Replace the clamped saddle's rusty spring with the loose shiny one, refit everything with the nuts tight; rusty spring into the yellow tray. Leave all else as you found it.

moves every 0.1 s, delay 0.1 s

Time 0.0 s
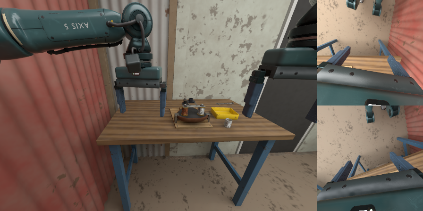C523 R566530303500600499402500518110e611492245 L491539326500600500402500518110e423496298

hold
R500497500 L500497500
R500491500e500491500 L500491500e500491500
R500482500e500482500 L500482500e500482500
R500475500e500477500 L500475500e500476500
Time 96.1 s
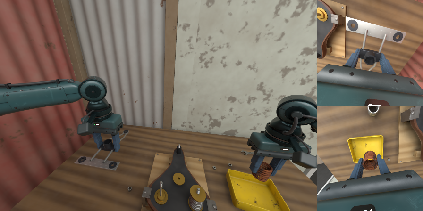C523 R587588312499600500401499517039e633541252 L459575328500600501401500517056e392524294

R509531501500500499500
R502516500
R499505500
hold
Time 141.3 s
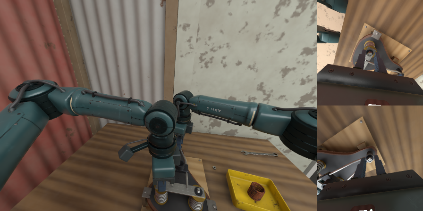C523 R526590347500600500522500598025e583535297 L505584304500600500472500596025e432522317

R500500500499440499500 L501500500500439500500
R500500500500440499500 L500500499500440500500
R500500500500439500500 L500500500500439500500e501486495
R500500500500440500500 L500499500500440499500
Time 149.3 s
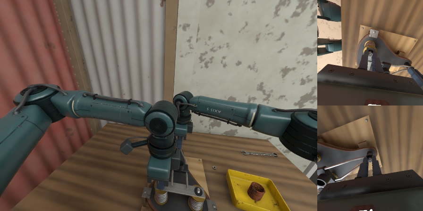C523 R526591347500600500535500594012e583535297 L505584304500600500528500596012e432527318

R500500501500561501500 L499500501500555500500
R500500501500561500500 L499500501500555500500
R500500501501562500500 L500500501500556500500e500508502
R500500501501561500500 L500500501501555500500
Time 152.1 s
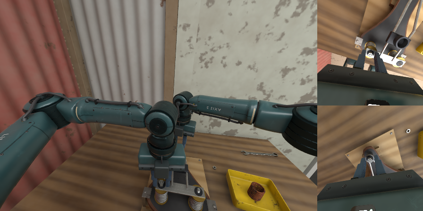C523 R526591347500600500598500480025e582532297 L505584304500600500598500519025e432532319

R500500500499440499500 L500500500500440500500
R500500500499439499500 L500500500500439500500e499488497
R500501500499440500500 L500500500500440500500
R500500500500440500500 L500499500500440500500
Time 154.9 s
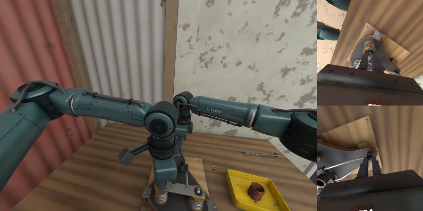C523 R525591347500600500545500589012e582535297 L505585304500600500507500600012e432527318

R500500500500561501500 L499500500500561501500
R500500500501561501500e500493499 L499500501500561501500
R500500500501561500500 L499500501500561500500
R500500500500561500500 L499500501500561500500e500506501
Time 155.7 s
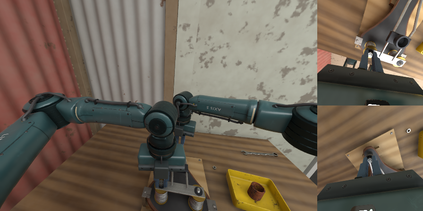C523 R526591347500600500586500450012e582531297 L505584304500600500599500486012e432533320

R500499500500561501500 L500500501501561500500
R500499500500561501500e497490499 L500500501501561500500
R500499500500562501500 L500500501501561500500
R500499500500557501500 L500500501500557500500
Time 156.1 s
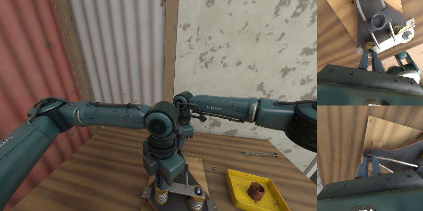C523 R526592347500600500507500400012e581528296 L505585304500600500544500410012e433538320

R500499500500537500500 L500500501500538500500
R500499500500514500500
hold
hold
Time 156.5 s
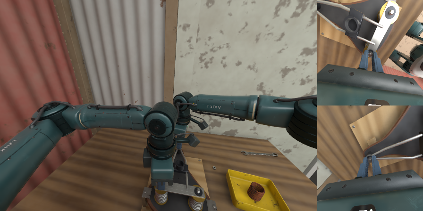C523 R526592347500600500463500407012e581527296 L505585304500600500501500400012e433540321

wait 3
R500498500
hold
hold
R500498500500499500513 L500500501501498500513
R500498500500494500500 L500500501501493500500
R501498500500479500500 L500500500500473500500e499493499
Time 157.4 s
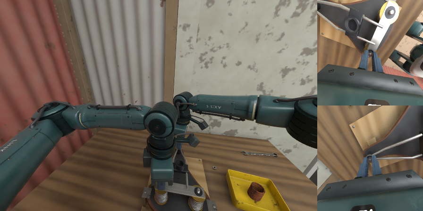C523 R526591347500600500465500406018e581526296 L505585304500600500502500400021e433539321

R501501500500462499500 L500500499500453500500
R500501500500453499500 L500500500500442500500
R499501499500452499500 L500500499500440500500
R500501500500452500500 L500500500500439500500e500489498
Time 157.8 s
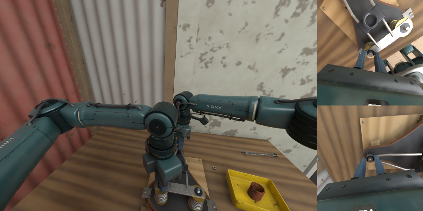C523 R526591347500600500509500400025e581528296 L505585304500600500554500416025e432537320

R500500500499452500500 L500500500500439500500
R501500500499452499500 L500499500500439499500
R500500500500452499500 L500500500500440499500
R499500500500452500500 L500500500500440500500e499490498
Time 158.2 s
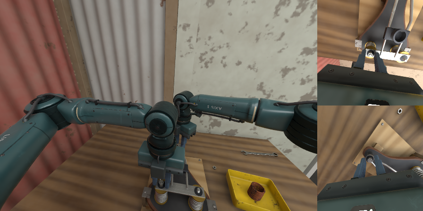C523 R526591347500600500570500428025e582530297 L505585304500600500599500487025e432533320

R500500500500452500500 L500500500500440500500
R500500500500452499500 L500500500500440500500
R500500500500452499500 L500500500500439500500
R500500500499452499500 L500500500500439500500e500488497
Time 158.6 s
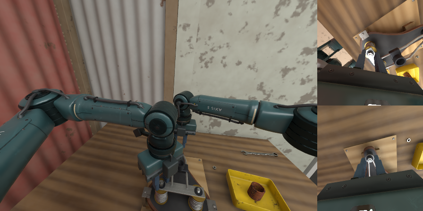C523 R526591347500600500600500498025e582532297 L505585304500600500567500574025e432529319

R501500500499452500500 L500500500500440500500
R500500500500452500500 L500500499500440499500
R500500500500452500500 L500500500500440499500
R500500500500452499500 L500499500500439500500e501486496
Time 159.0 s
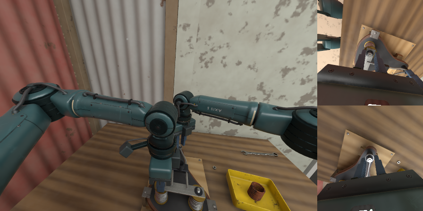C523 R526591347500600500584500555025e583534297 L505585304500600500498500600025e432525318

R500500500500452499500 L500500500500439500500
R500501500500452500500 L501500500500440500500
R500501500499453500500 L500500500500440499500
R500500500499452499500 L500499500500439499500e500487495
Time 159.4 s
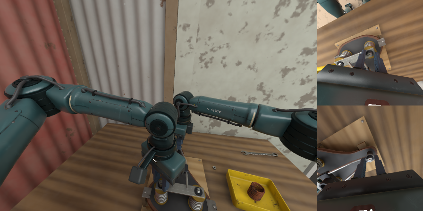C523 R526591347500600500522500598025e583536298 L505585304500600500416500555025e432520316

R499499500500452499500 L500500499500440500500
R500500500500452500500 L500500500500440500500
R501501500500454500475 L501500500500443499475e501487494
R500500500500469500500 L500500500500462499500
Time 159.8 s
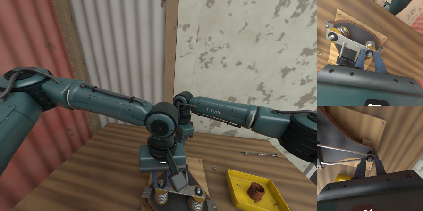C523 R526591347500600500455500589025e583537298 L505585304500600500404500472025e432514314

R499500500500489500500 L500500500500487500500
R500500500500515500500 L500500500500520500500
R500500500500537500500 L500500500500546500500
R500500500500547500500 L500500500500559500500e498512505
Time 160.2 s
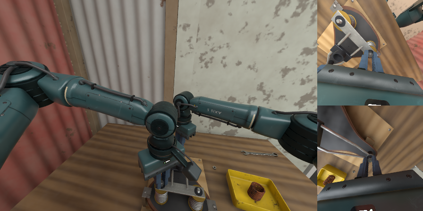C523 R526591347500600501452499588012e583537298 L505585304500600500405500470012e432516314

R500500500500548500500e499494499 L500500500500561501500
R500500500500549501500 L500500500500562501500
R500500500501549501500 L500500500500563500500
R500500500501549501500 L500500500500562500500e499512504
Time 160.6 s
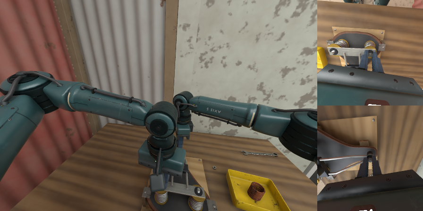C523 R526591347500600500511500599012e583535298 L505585304500600500410500544012e432519316

R500500500501549500500 L500500500500562500500
R500500500500548500500 L500500500500561501500
R500500500500548501500 L500500500500562501500e502509503
R500500500501548501500 L500500500500562500500
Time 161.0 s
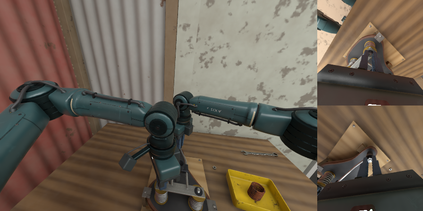C523 R526591347500600500578500563012e583534297 L505585304500600500488500599012e432526318

R500500500501549500500 L500500500500562500500
R500500501500549500500 L500500500500562500500e501508502
R500500501500549500500 L500500500500562500500
R501500501501549500500 L500500500500563500500
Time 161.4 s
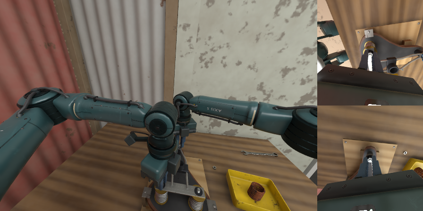C523 R526591347500600500600500498012e582533297 L505585304500600500570500572012e432530319

R501499501501549500500 L500500500500562500500
R501499501501548501500e500492498 L500500500500561501500e502506502
R501499500501548501500 L499500500500561501500
R501499500501549500500 L499500500500562500500
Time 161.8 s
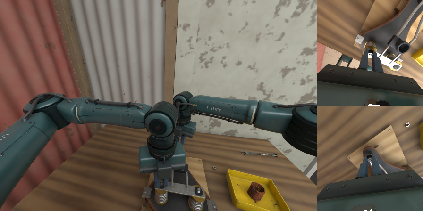C523 R526591347500600500576500434012e582530297 L505585304500600500600500492012e432533320

R501499500500548500500 L499500500500561500500e501507501
R501499500500543500500 L499500500500555500500
R501499500500536500500 L499500500500546500500
R501499500500530500500 L499500500500538500500
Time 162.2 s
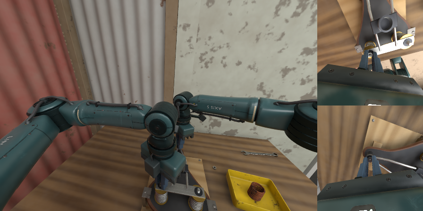C523 R525591347500600500522500402012e581529296 L505585304500600500563500422012e432537320

R501499500500525500500 L499500500500531500500
R501499500500519500500 L499500500501524501500
R501499500500515500500 L499500500501519501500
R500499500500509500500 L499500501500512500500
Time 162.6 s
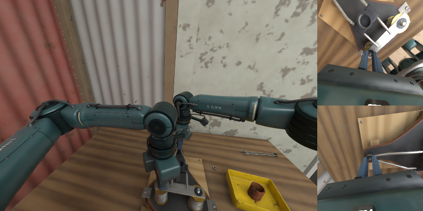C523 R526591347500600500492500400013e581528296 L505585304500600500530500405012e433538321

L499500501500505500500
hold
hold
R500499500500501500511 L499500500500500501512
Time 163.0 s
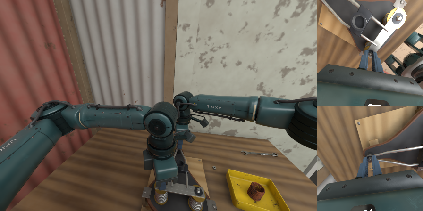C523 R526591347500600500485500401013e581528296 L505585304500600500520500402012e433539321

hold
hold
hold
R500495500500497500504 L500494501500499500536
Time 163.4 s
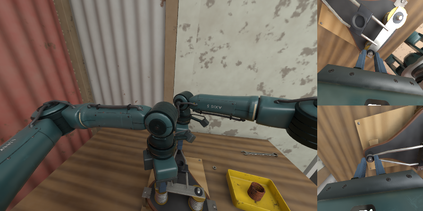C523 R526591347500600500484500401024e581528296 L505585304500600500520500402024e433539321

R500486500500493500500 L499484501500497500500e499487498
R502478499500481500500 L488479504500491499500
R506475498500464499500 L469481511501483499500
R511476497500450499500 L454487518500476500500
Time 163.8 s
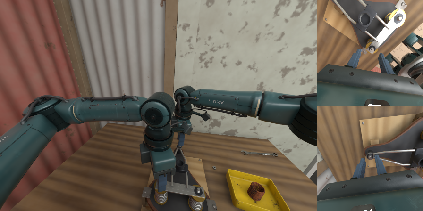C523 R527583347500600500511500401028e582525295 L499578306500600500532500405060e426535319

R518479497500444499500 L447494520500473500500
R524484496499442499500 L447499520500473500500
R527489495499442499500 L448500520500474500500e451505471
R528494494499442500500 L455500518500478500500e461503473
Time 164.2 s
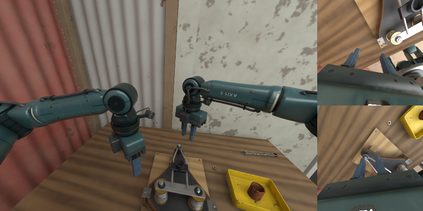C523 R536576345500600500580500440028e590524292 L477576314501600500566500425060e404537308

R529497494499442500500 L467500513500483500500e473502479
R529499494500442500500 L480501508500490501500
R529501494500442499500 L491500504
R529504494500443499500 L498500501500499501500
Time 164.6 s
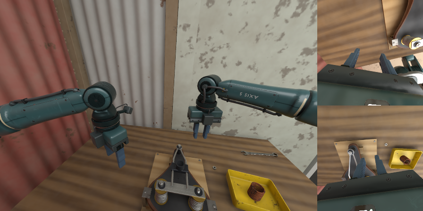C523 R548576343500600500598500518028e600527288 L467577318500600500577500437060e396538302

R528509495499442499500
R526514495499442499500
R522518496499442499500
R519521496500442500500e515512491
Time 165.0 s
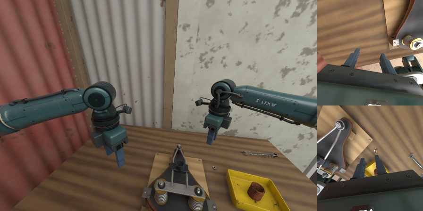C523 R559581341500600500553500585028e608532284 L467577318500600500578500437060e396538302

R516525497500442500500e513513492
R513527498500443499500e510514494
R510528498499442499500e507514496
R507528499499442499500
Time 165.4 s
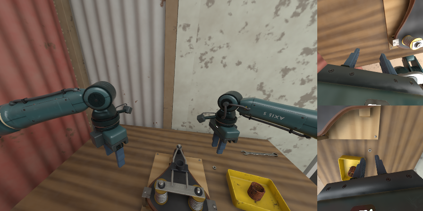C523 R564591340500600500474500596028e612538281 L468576318500600500578500437060e396538302

R506529499499442500500
R504530499499443500500
R503529499500444499500
R502526500500450499500
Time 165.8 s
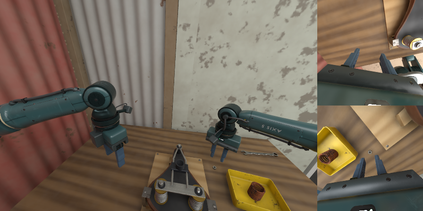C523 R566603339500600500412500547028e614544281 L468576318500600500578500437060e396538302

R501520500500461500500
R500512501500475500500
R500505500500488500500
hold
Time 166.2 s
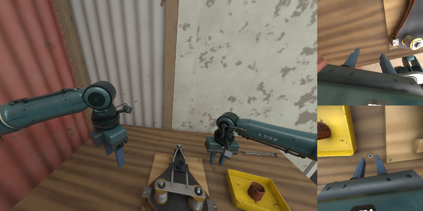C523 R566609339500600500400500509028e614547281 L468576318500600500578500437060e396538302

hold
hold
R500508500500501500496
R500515500
R500518500500501500500
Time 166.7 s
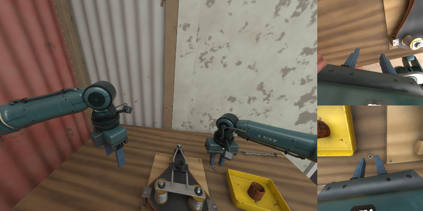C523 R566612339500600500400500509024e613549281 L468576318500600500578500437060e396538302

R500514500
R500509500
R500503500500500500476
hold
